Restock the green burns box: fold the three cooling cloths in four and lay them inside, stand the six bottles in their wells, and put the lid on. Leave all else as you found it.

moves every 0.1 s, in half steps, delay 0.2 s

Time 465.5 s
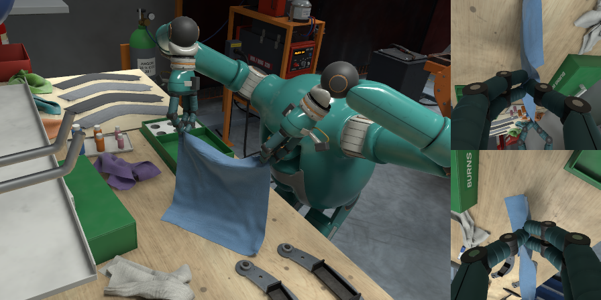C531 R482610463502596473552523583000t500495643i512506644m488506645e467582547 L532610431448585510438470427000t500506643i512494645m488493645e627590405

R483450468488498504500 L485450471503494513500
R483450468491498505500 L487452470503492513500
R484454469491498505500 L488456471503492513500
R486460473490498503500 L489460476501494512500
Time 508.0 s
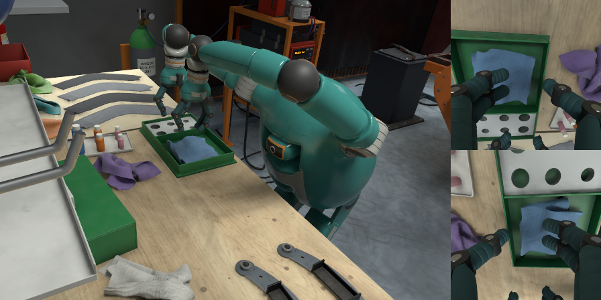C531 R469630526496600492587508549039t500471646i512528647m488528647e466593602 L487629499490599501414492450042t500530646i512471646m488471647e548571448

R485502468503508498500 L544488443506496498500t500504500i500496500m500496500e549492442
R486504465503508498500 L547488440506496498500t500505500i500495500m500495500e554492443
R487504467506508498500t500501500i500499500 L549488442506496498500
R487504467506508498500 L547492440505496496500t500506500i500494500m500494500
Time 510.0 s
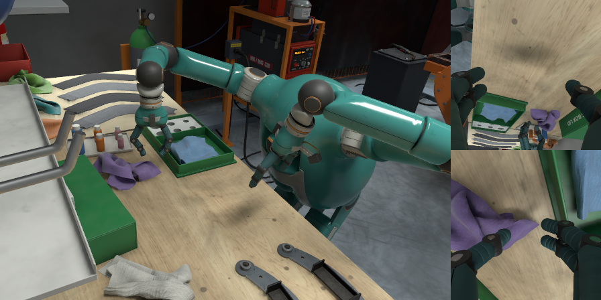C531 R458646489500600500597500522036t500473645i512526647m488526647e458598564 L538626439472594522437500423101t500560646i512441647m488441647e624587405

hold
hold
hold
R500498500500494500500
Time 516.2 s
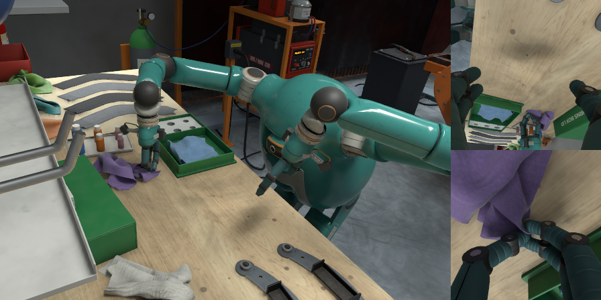C531 R457658487500600500513500599000t500496642i512506645m488504644e456607562 L541627435471593523439500421109t500564646i512438647m488438647e629590405

R506474495
R508470494
R511470491
R513472490
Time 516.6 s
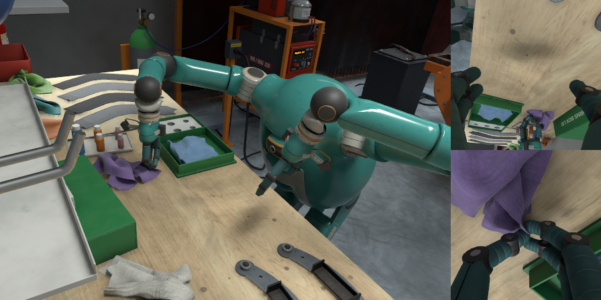C531 R458654487500600500513500599000t500496642i512506645m488503644e456605561 L541627435471593523439500421109t500564646i512438647m488438647e629590405

R513472487
R515474486
R516476485
R516478488
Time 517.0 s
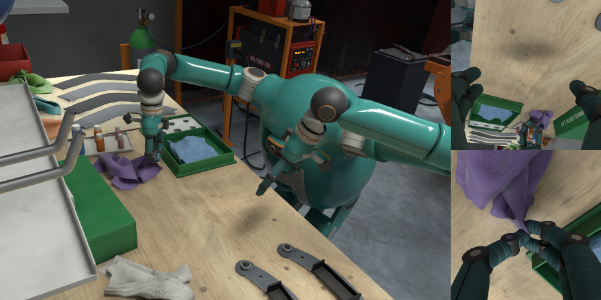C531 R460648485500600500513500599000t500496642i512506645m488503644e457603558 L541627435471593523439500421109t500564646i512438647m488438647e629590405

R516482488
R511486489
R507492492
hold
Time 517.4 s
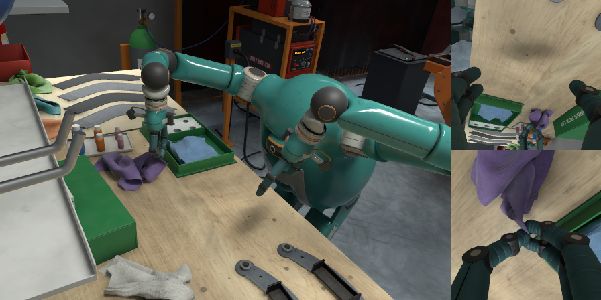C531 R464643482500600500513500599000t500496642i512506645m488503644e458600555 L541627435471593523439500421109t500564646i512438647m488438647e629590405

hold
hold
hold
hold
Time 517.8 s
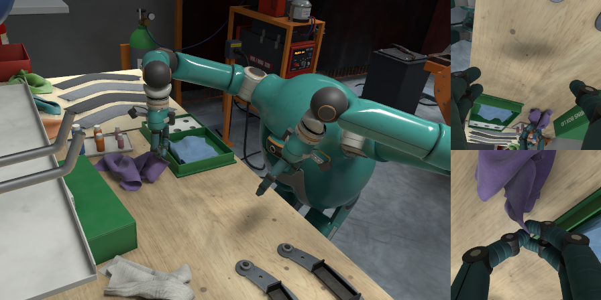C531 R465642481500600500513500599000t500496642i512506645m488503644e459600554 L541627435471593523439500421109t500564646i512438647m488438647e629590405

hold
hold
hold
R503490498498502501500
R506480495497504500500
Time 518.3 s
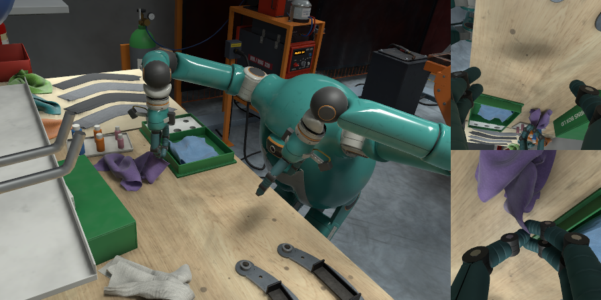C531 R465642481500600500513500599000t500496642i512506645m488503644e459600554 L541627435471593523439500421109t500564646i512438647m488438647e629590405

R508470491494506499500
R511464489494508499500
R513458487493510498500
R515454486492512499500
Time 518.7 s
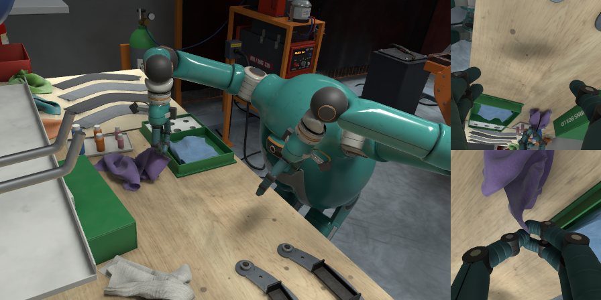C531 R466637479500600497517503599000t500496642i512506645m488503644e459598554 L541627435471593523439500421109t500564646i512438647m488438647e629590405

R515450486492512499500e510472497
R516450485490510497500
R513450485490510497500
R515450483492512499500
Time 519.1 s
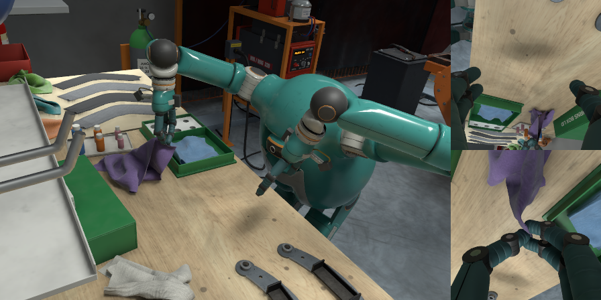C531 R470625476501599490526510596000t500496642i512506645m488503644e462592552 L541627435471593523439500421109t500564646i512438647m488438647e629590405

R515452483490512497500
R516454485486512495500 L500500500
R515452486485514494500
R515452486485514494500
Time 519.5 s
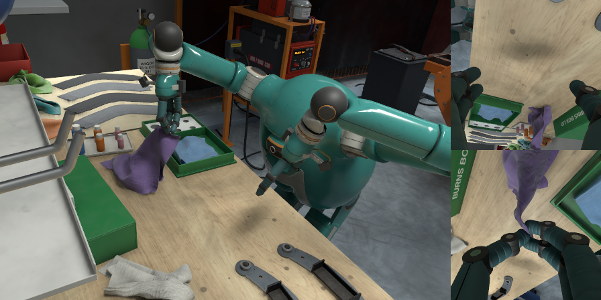C531 R473616473502599483533515593000t500496642i512506645m488503644e463589551 L541627435471593523439500421109t500564646i512438647m488438647e629590405

R517452482485512494500
R517452482485512494500
R515452483486512495500
R515452486485512497500
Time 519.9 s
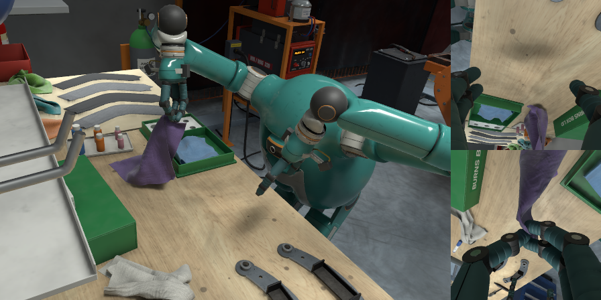C531 R477605469505596472543524587000t500496642i512506645m488503644e465585551 L541627435471593523439500421109t500564646i512438647m488438647e629590405

R515452486484514495500
R512450486485514494500
R510450487482512493500
R510452487478512494500
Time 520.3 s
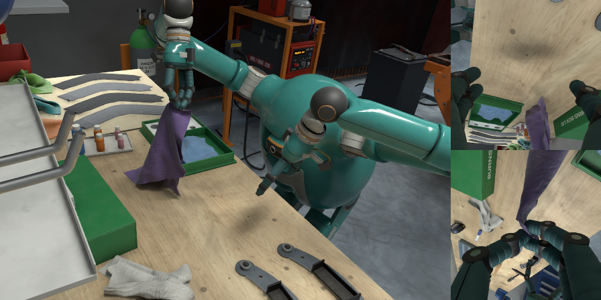C531 R480595466505592461553531579000t500497642i512506645m488503644e467582551 L541627435471593523439500421109t500564646i512438647m488438647e629590405

R508450491475514494500
R508450491475514494500
R508454491476512496500e502488522
R507460492479510496500
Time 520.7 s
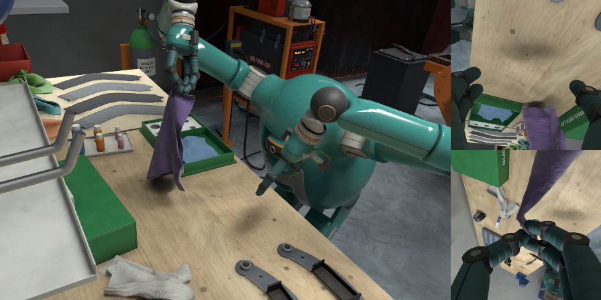C531 R482583463504584446562540567000t500497642i512506645m488503644e467579553 L541627435471593523439500421109t500564646i512438647m488438647e629590405

R506468495484508495500
R503478498489506496500
R502488499494504499500
hold
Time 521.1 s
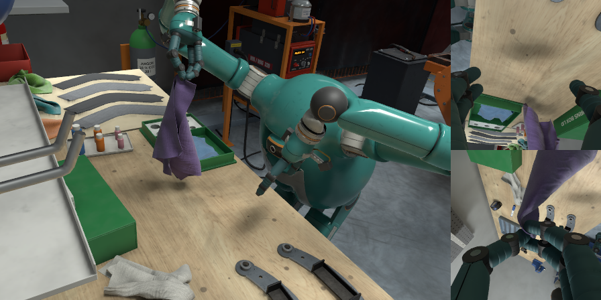C531 R483575461503575434568547556000t500497642i512506645m488503644e468577557 L541627435471593523439500421109t500564646i512438647m488438647e629590405

hold
hold
hold
hold
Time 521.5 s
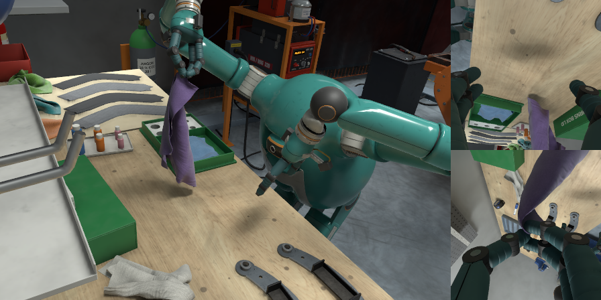C531 R484574461502574433569548555000t500497642i512506645m488503644e468577558 L541627435471593523439500421109t500564646i512438647m488438647e629590405

hold
hold
hold
hold
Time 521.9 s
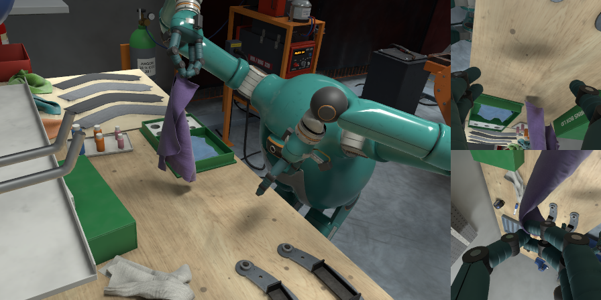C531 R483574461502574433569548555000t500497642i512506645m488503644e468577558 L541627435471593523439500421109t500564646i512438647m488438647e629590405

hold
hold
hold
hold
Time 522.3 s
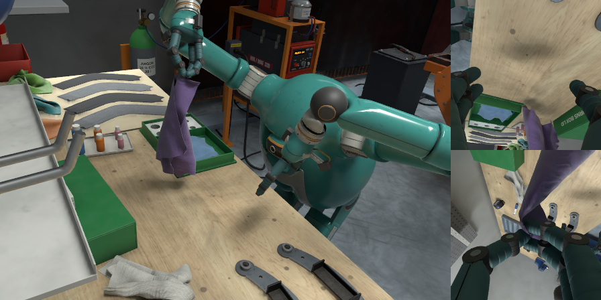C531 R483574461502574433569548555000t500497642i512506645m488503644e468577558 L541627435471593523439500421109t500564646i512438647m488438647e629590405

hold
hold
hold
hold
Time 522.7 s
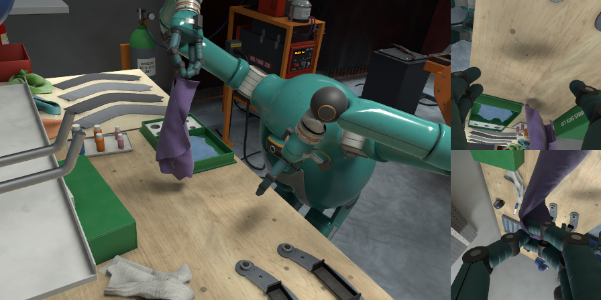C531 R483574461502574433569548555000t500497642i512506645m488503644e468577558 L541627435471593523439500421109t500564646i512438647m488438647e629590405

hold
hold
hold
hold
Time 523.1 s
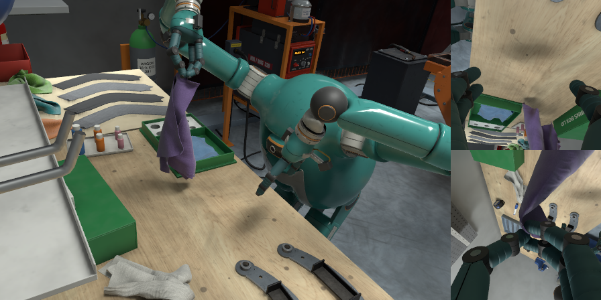C531 R483574461502574433569548555000t500497642i512506645m488503644e468577558 L541627435471593523439500421109t500564646i512438647m488438647e629590405

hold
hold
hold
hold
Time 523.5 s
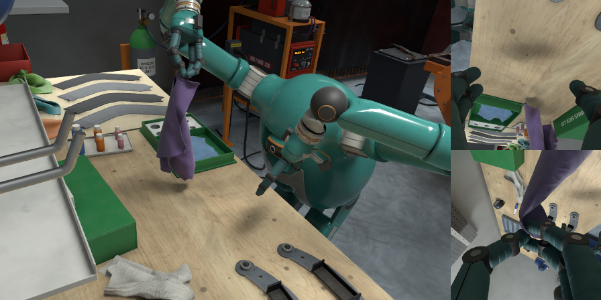C531 R483574461502574433569548555000t500497642i512506645m488503644e468577558 L541627435471593523439500421109t500564646i512438647m488438647e629590405

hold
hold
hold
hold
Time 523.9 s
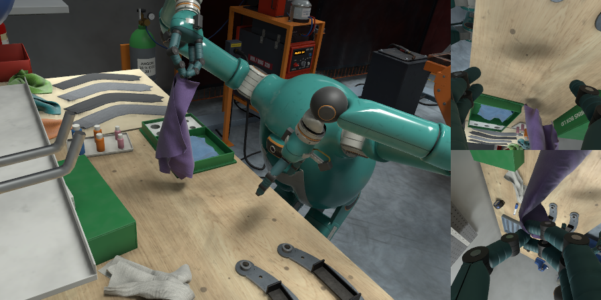C531 R483574461502574433569548555000t500497642i512506645m488503644e468577558 L541627435471593523439500421109t500564646i512438647m488438647e629590405

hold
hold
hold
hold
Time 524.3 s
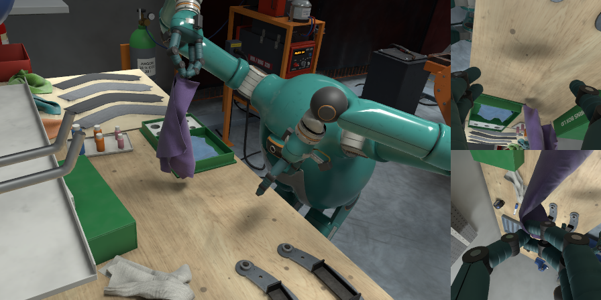C531 R483574461502574433569548555000t500497642i512506645m488503644e468577558 L541627435471593523439500421109t500564646i512438647m488438647e629590405

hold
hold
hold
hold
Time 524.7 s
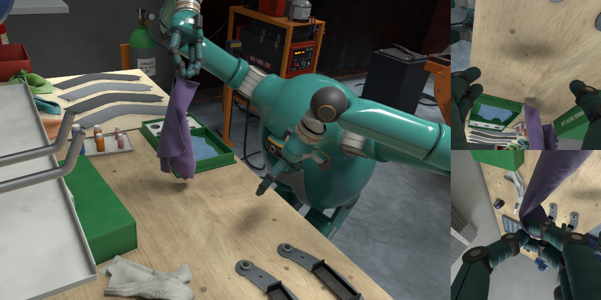C531 R483574461502574433569548555000t500497642i512506645m488503644e468577558 L541627435471593523439500421109t500564646i512438647m488438647e629590405

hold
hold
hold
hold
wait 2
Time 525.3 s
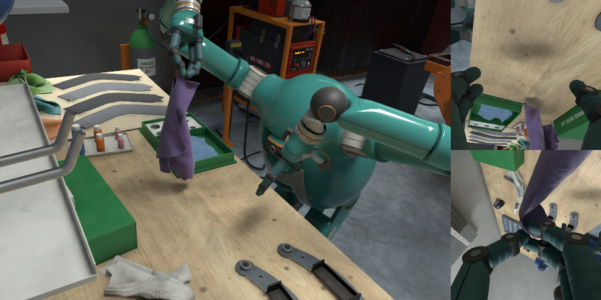C531 R483574461502574433569548555000t500497642i512506645m488503644e468577558 L541627435471593523439500421109t500564646i512438647m488438647e629590405

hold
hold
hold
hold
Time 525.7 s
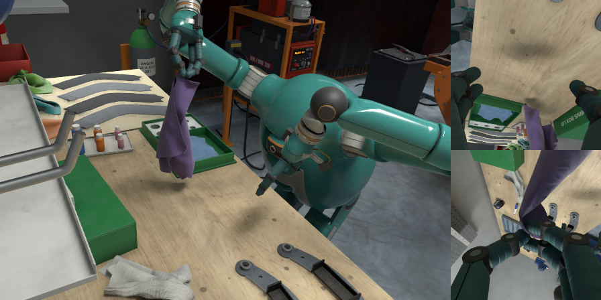C531 R483574461502574433569548555000t500497642i512506645m488503644e468577558 L541627435471593523439500421109t500564646i512438647m488438647e629590405

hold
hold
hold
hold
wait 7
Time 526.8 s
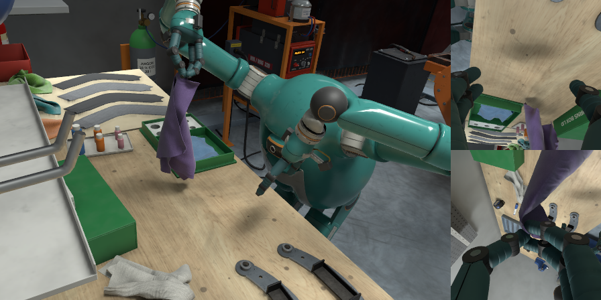C531 R483574461502574433569548555000t500497642i512506645m488503644e468577558 L541627435471593523439500421109t500564646i512438647m488438647e629590405

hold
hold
L490500497505500504500t500498500i500501500m500501500
L479502493509502508500t500496500i500502500
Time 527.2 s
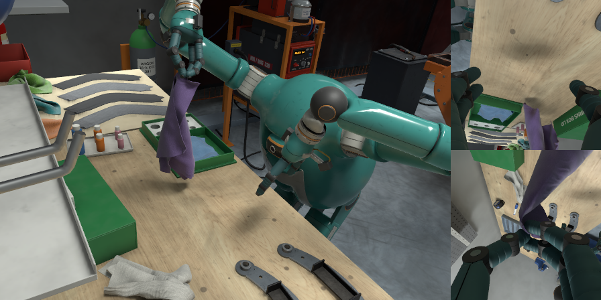C531 R483574461502574433569548555000t500497642i512506645m488503644e468577558 L541627435471593523439500421109t500564646i512438647m488438647e629590405

L469506489513504513500t500491501i500505501m500505501
L459506489516504518500t500496500i500504500m500504500
L450506491520506522500i500504500
L444506493521506524500t500496499i500507499m500506499
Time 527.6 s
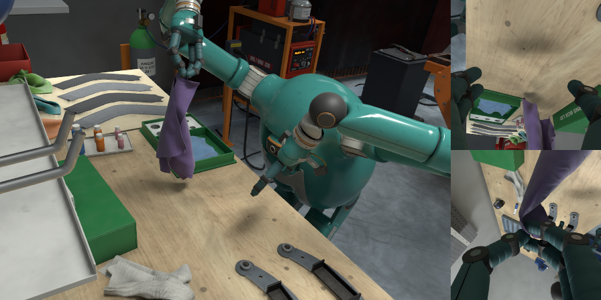C531 R483574461502574433569548555000t500497642i512506645m488503644e468577558 L537627434466590529437501422104t500560646i512439647m488439647e628591405

L441508495522506526500t500499500i500499500m500499500
L439510499522506526500t500497500i500503500m500503500
L440510501522506526500t500497500i500506500m500505500
L440508504522506526500t500490500i500511500m500511500
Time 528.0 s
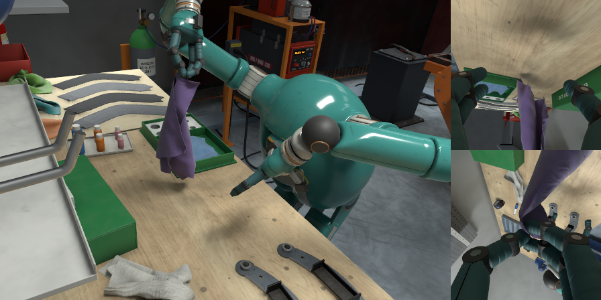C531 R483574461502574433569548555000t500497642i512506645m488503644e468577558 L524628432453577544434502425093t500556646i512446647m488445647e626593403

L439508507521506524500t500490500i500511500m500511500
L440510511522508521500t500492500i500512500m500511500e454514490
L438510515520508520500t500495500i500510500m500511500
L435510520520508520500t500496500m500512500
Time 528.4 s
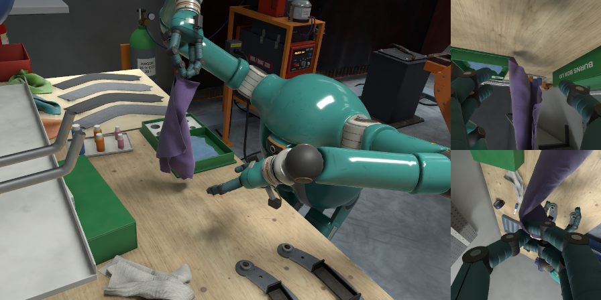C531 R484574461502574433569548555000t500497642i512506645m488503644e468577558 L510629433443558558430501429079t500548646i512453647m488452647e618596400

R500498500 L434510526522508518500t500494500i500505500m500505500
L434510529522508518500t500493500i500505500m500505500
L438510528519508518500t500489500i500505500m500505500
L444510529517508515500t500489500i500505500
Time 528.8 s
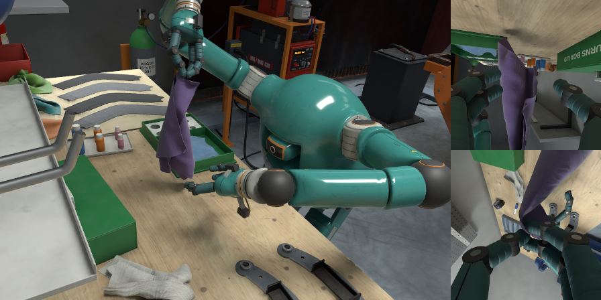C531 R483574461502574433569548555000t500497642i512506645m488503644e468577557 L496631438440540569425502434062t500543646i512463647m488464647e606602398

L456508524514506512500t500495500i500505500m500506500
L469504519510504510500i500502500m500501500
L485502509t500495499i500504499m500505499
Lt500497500i500503500m500502500
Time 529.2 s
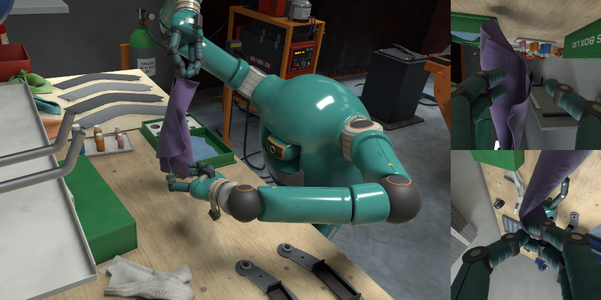C531 R483574461502574433569548555000t500497642i512506645m488503644e468577557 L484633444441524577421501439046t500532646i512468647m488469647e593612397

Lt500494499i500504499m500505499
Lt500500501i500501500m500501500
Lt500501500
Lm500499500
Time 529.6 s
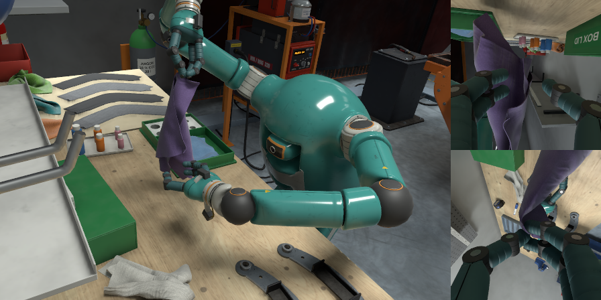C531 R484574461502574433569548555000t500497642i512506645m488503644e468577557 L482633445441521578420500440038t500528645i512472646m488473647e591614398

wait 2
L498502501
L495504506501500502500t500499500i500501500m500501500
L491506512t500496499i500502500m500502500
L489506516501500502500t500498500i500501500m500501500
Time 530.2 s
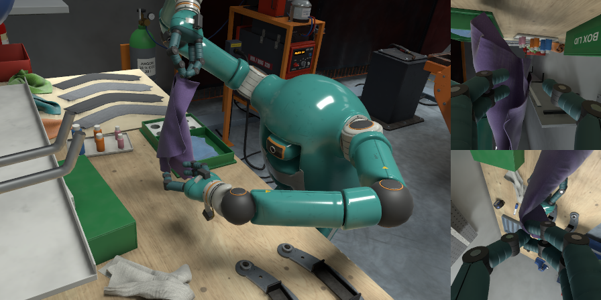C531 R483574461502574433569548555000t500497642i512506645m488503644e468577557 L482633445441521578420500440040t500529646i512472646m488472646e591614398

L488508517502500503500t500497500i500502500m500502500
L486508518t500500501m500501500
L485508519503500500500
L484506522t500499500i500501500m500501500
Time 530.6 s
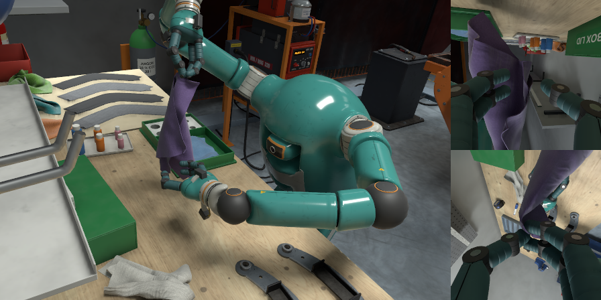C531 R483574461502574433569548555000t500497642i512506645m488503644e468577557 L480634448441519578420500440036t500527645i512473646m488474646e588616398

L484506522
L485504519i500501500m500501500
L485504519
L486502518i500501500m500501500
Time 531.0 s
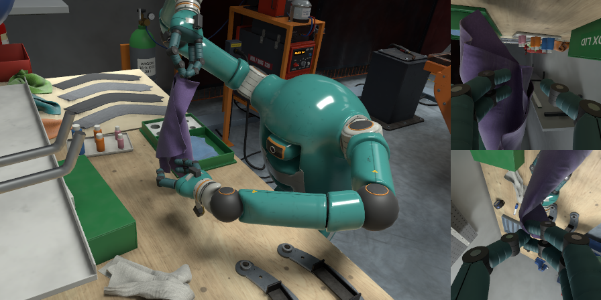C531 R483574461502574433569548555000t500497642i512506645m488503644e468577557 L476636452441518579420500440034t500526646i512475646m488475646e585617399

L491500515e488496504
L493500511e492496503
L495500506e494498502
hold
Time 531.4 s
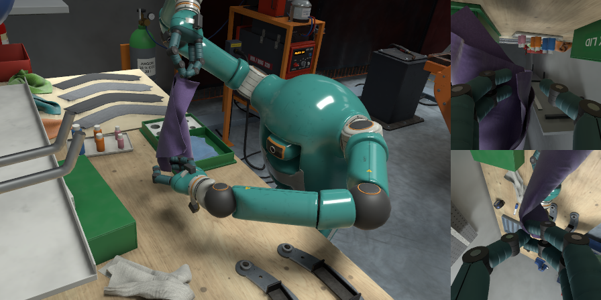C531 R483574461502574433569548555000t500497642i512506645m488503644e468577557 L473636456441518579420500440033t500526646i512475646m488476646e581617400

hold
hold
hold
Lt500497500i500503500m500503500
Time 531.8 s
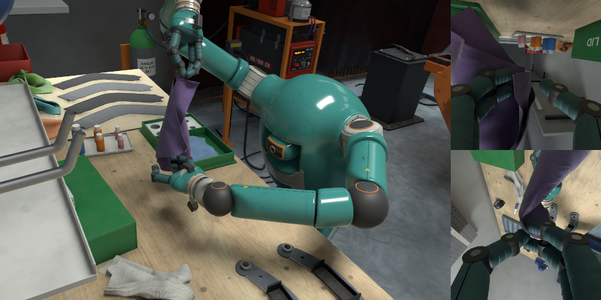C531 R483574461502574433569548555000t500497642i512506645m488503644e468577557 L472636457441518579420500440033t500526646i512476646m488476646e580617400

Lt500496499i500502500m500502500
Lt500497500i500502500m500502500
Lt500496499i500502500m500502500
Lt500493498i500505499m500506499
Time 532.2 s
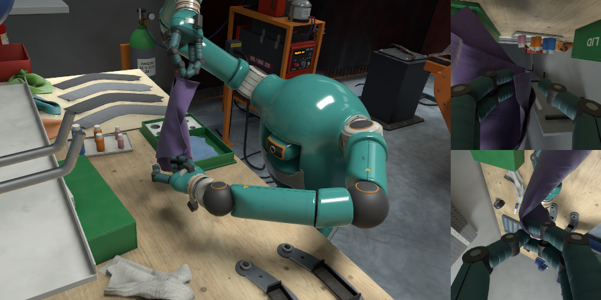C531 R483574461502574433569548555000t500497642i512506645m488503644e468577557 L472636457441518578420500440028t500523645i512477646m488478646e581617400

Lt500500501i500499500m500500501
Lt500497499i500503499m500503499
Lt500501502i500501501m500500501
Lt500498499i500502500m500502499
Lt500499501i500501501m500502501
Lt500498500i500501500m500501500
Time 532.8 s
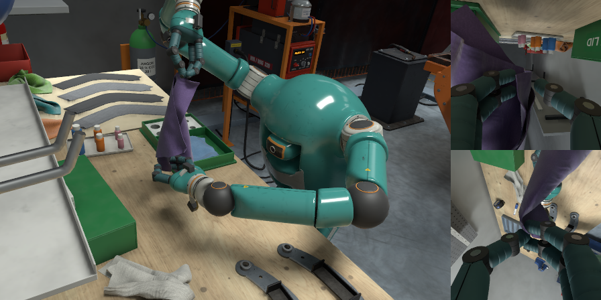C531 R483574461502574433569548555000t500497642i512506645m488503644e468577557 L472636457441518578420500440021t500519645i512481646m488481646e581617400

Lt500494498i500504499m500504499
Lt500499500i500501500m500501500
Lt500495498i500504499m500505499
Lt500500502i500501501m500502501
Lt500499501i500504500m500503500
Lt500499500i500501500
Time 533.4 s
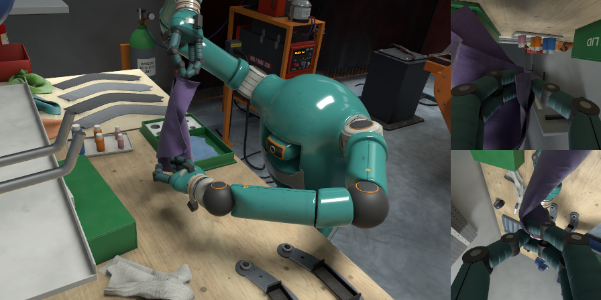C531 R483574461502574433569548555000t500497642i512506645m488503644e468577557 L472636457441518578420500440015t500515644i512483646m488484646e581617400

Lt500500501i500502500m500501500
Lt500497499m500502499
Lt500498500i500502500m500503500
Lt500497499
Lt500493497i500505498m500505498
Lt500489495i500509497m500509497
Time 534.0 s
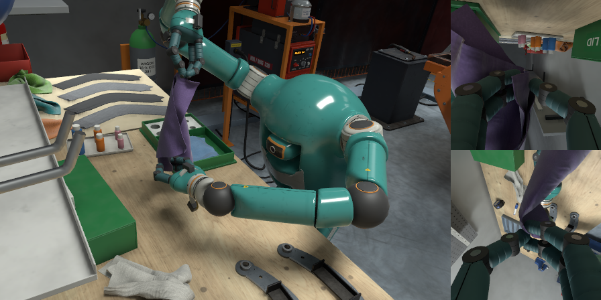C531 R483574461502574433569548555000t500497642i512506645m488503644e468577557 L472636457441518578420500440007t500512645i512487646m488489646e581617400

Lt500490496m500508497
hold
Lt500494498i500505498m500505498
Lm500506498
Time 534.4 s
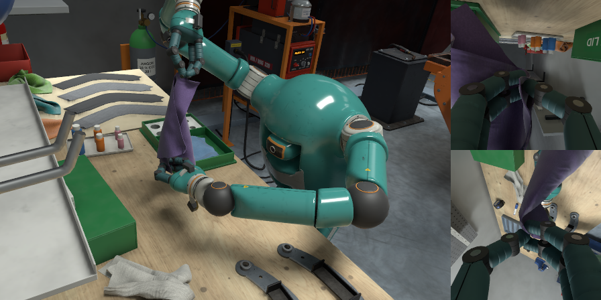C531 R483574461502574433569548555000t500497642i512506645m488503644e468577557 L472636457441518578420500440000t500505642i512492644m488493645e581617400

hold
Lt500494497
Li500506498
hold
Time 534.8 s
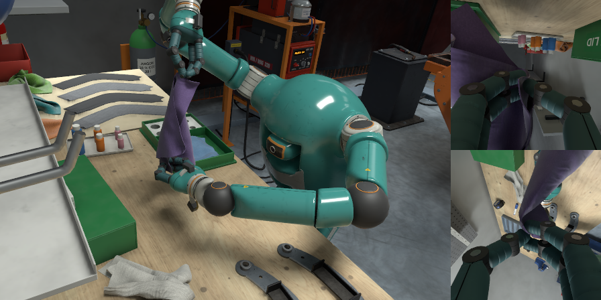C531 R483574461502574433569548555000t500497642i512506645m488503644e468577557 L472636457441518578420500440000t500505643i512492644m488493645e581617400

hold
Lt500493497
hold
hold
Lm500506498
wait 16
Li500506498
hold
hold
hold
Lm500506498
Lt500492497
hold
Lm500507497
Lt500492496i500507497
L502500496
R500500500500498497500 L509498488497500500500
L515496481493498498500
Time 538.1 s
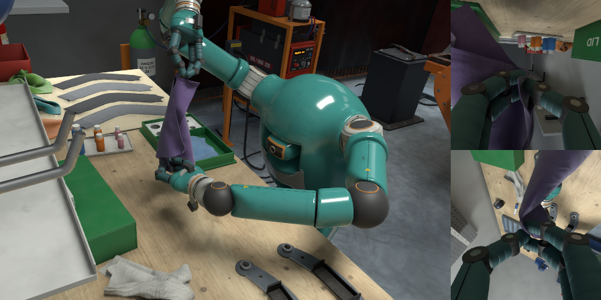C531 R483574461502574433569548555000t500497642i512506645m488503644e468577557 L472636457441518578420500440000t500504643i512492645m488494646e581617400

R497502500502498496500 L520492474489498496500
R496502501501496494500 L525490468488500494500
R496504501501496492500 L529488462487502493500
R496504501501496492500 L531486458485500491500
